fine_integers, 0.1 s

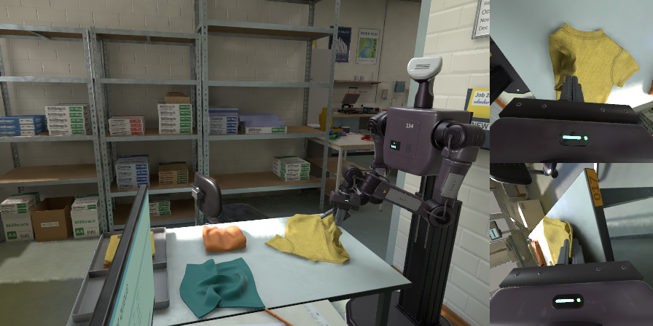R 360 -205 20, 75 -29 -59, -55 21 -81, 4. L 458 72 130, 16 -6 -99, 91 -37 17, 0. Base. Camera 1134 1093 662, -26 -94 -24, -97 26 2
36031,-20509,1951,-13650,19996,-10164,437,45809,7242,13038,24885,16740,1487,36,0,0,0

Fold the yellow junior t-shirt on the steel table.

36060,-20525,1941,-13633,20011,-10157,0,43202,8010,13330,24387,16485,1905,65,-3,11,6
